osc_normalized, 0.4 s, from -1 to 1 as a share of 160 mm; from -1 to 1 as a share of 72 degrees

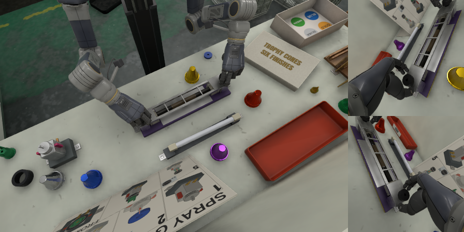R 485 -142 94, 0 0 -100, 71 70 0, 48, tips 15 15 124, 24 78 125, 6 78 125, -10 40 66, -21 39 60. L 422 229 95, 0 0 -100, -91 42 0, 48, tips 15 -15 124, 24 -78 125, 6 -78 125, -10 -40 66, -21 -39 60. Base. Camera 785 -65 697, -40 7 -92, 30 95 -5

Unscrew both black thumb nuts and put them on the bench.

[-0.010, 0.009, 0.002, 0.000, 0.001, 0.007, 0.19, -0.001, 0.058, 0.000, 0.000, -0.050, 0.000, 0.000, -0.050, -0.001, 0.000, 0.000, 0.000, 0.000, 0.000, 0.000, -0.012, 0.007, -0.001, 0.000, 0.001, 0.007, 0.19, -0.001, -0.058, 0.000, 0.000, 0.051, 0.000, 0.000, 0.051, 0.000, 0.000, 0.000, 0.000, 0.000, 0.000, 0.000, 0.000, 0.000, 0.000]
